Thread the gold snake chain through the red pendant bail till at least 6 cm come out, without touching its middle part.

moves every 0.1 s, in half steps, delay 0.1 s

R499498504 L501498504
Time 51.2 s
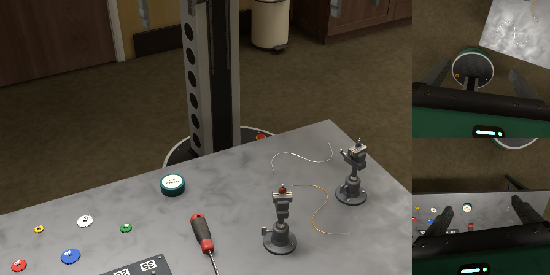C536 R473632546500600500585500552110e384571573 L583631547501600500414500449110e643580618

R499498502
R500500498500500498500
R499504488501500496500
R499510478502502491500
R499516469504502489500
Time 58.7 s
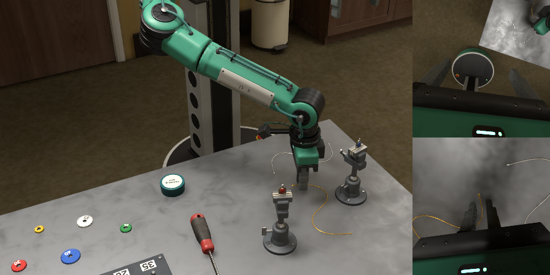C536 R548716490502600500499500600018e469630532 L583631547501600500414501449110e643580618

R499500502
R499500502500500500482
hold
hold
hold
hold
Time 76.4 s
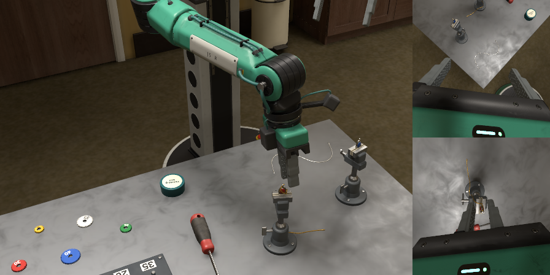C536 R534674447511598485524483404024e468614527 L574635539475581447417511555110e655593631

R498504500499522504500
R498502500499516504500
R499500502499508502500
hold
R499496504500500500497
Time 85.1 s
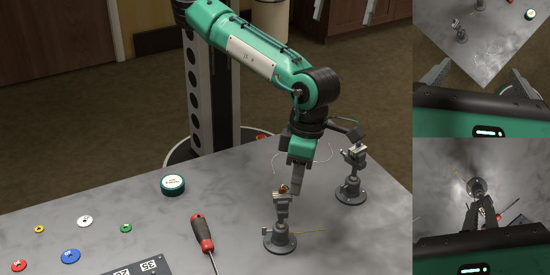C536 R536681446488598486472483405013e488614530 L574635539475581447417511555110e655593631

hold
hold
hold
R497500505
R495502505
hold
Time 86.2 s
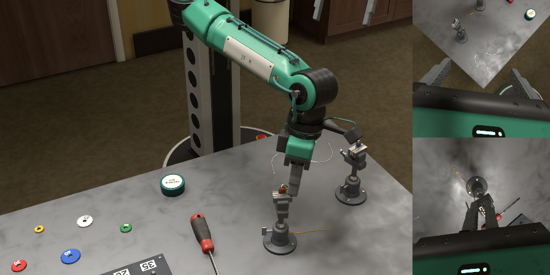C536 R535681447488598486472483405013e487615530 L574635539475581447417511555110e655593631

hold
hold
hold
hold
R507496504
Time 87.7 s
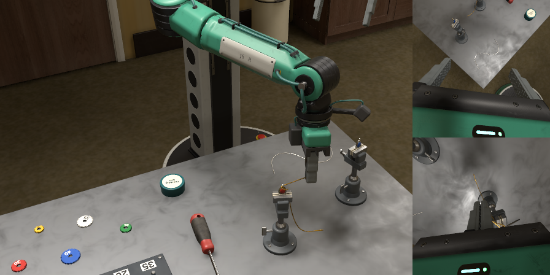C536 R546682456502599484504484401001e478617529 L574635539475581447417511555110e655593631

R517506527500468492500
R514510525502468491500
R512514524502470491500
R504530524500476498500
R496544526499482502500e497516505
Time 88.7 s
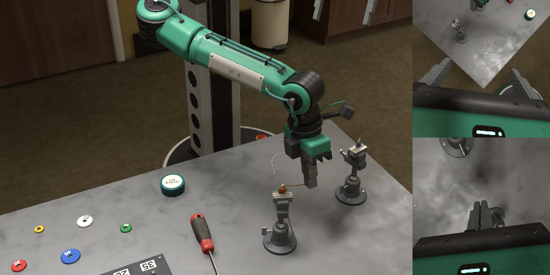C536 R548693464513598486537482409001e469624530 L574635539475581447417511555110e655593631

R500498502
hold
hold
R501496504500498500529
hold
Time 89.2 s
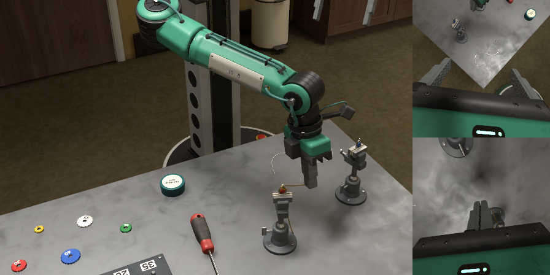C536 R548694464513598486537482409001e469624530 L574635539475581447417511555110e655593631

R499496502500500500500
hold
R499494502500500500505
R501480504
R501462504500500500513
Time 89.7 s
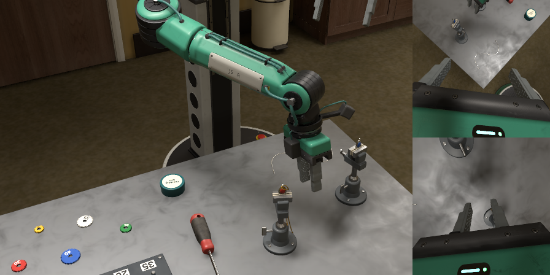C536 R548693464513598487538483409035e469624530 L574635539475581447417511555110e655593631

R501440504
R501422504500500500515
R503406503e498458490
R503398505500502500512e500454490
R503404505e506458490
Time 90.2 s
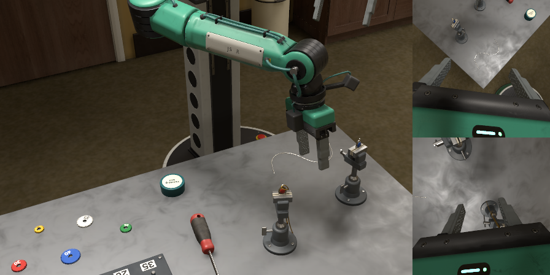C536 R548674465513598486538482409073e466617528 L573635539475581447417511555110e655593631

R501416506500500500505
R501440504
R501460504
R501480504
hold
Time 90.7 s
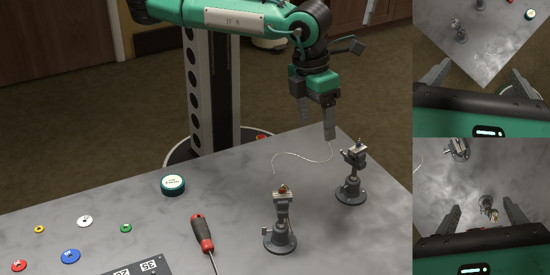C536 R549657465513598486538482409080e465609526 L574635539475581447417511555110e655593631

hold
hold
hold
R502500501
R502500500
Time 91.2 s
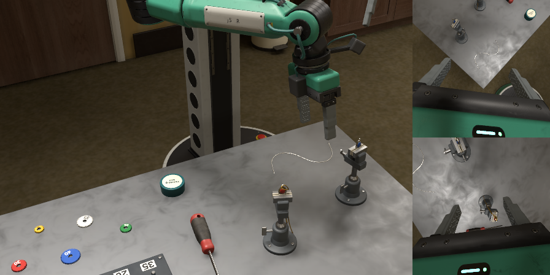C536 R549657465513598487538482409080e465608526 L574635539475581447417511555110e655593631

hold
hold
hold
hold
hold
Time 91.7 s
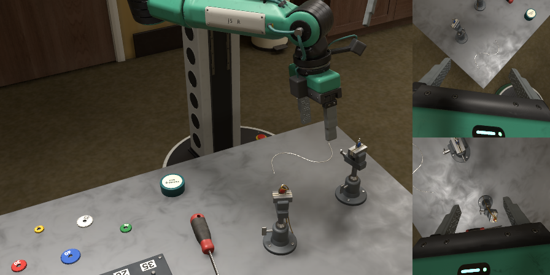C536 R549657465513598487538482409080e465608526 L574635539475581447417511555110e655593631

hold
hold
hold
hold
hold
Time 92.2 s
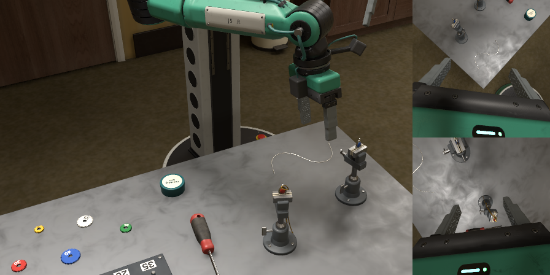C536 R549657465513598487538482409080e465608526 L574635539475581447417511555110e655593631

hold
hold
hold
hold
hold
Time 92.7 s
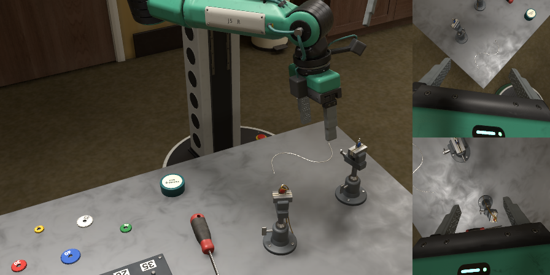C536 R549657465513598487538482409080e465608526 L574635539475581447417511555110e655593631

done
